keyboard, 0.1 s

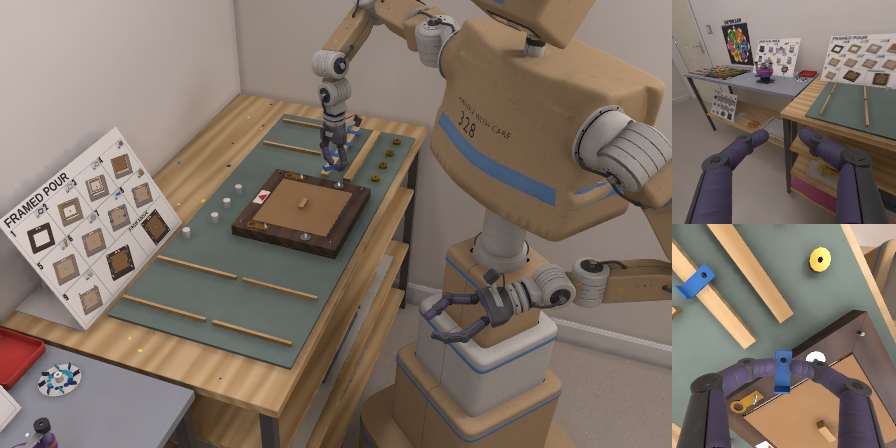R 0 1066 1646, 0 100 1, 52 1 -85, 12, tips 0 -15 130, 0 13 131. L 194 968 947, -95 27 -17, -17 0 98, 34, tips 0 25 146, 0 -25 146. Base. Camera 1937, 0 61 79, 100 -1 0

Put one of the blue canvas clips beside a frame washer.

R> d2 f1 s15 q9 x12 thumb 0 1 -1 index 0 -1 -1
